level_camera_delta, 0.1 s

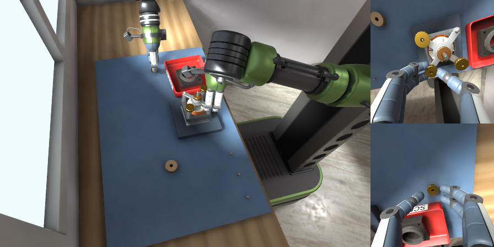R -85 586 622, 0 100 0, -16 0 99, 31, tips 0 -25 145, 12 23 147, -12 23 146. L 95 512 401, 0 100 0, 8 0 100, 12, tips 0 15 144, 12 -15 146, -12 -13 145. Base. Camera 637, 4 84 54, 100 -4 0

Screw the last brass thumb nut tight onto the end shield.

R501513499t500500500i500500500m500499499 L499498497500500500501t500502500i500498500m500498500 B500500500
